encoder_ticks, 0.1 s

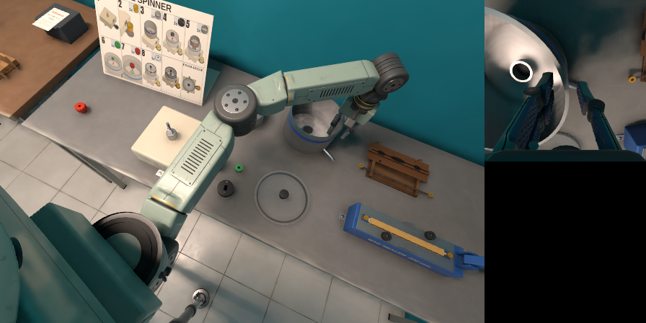R joints -16 100 87 56 83 98 133, 867 -144 103, 0 0 -100, 9 -100 0, 32. Torso joints 573. Base. Camera 322 -133 726, 35 22 -91, 65 -76 7
1867,3187,3042,2689,2991,3162,3566,32,573,0,0,2048

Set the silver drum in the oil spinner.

1864,3181,3045,2696,2994,3155,3563,32,573,0,0,2048
